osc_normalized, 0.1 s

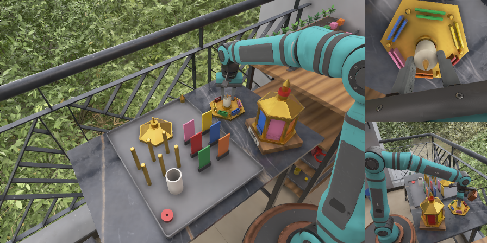R 702 -1 791, 0 0 -100, 50 86 0, 34. Camera 5 480 1479, 67 -24 -71, -40 -91 -8

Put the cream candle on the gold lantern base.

[-0.001, 0.006, -0.023, 0.000, 0.000, 0.000, 0.48]
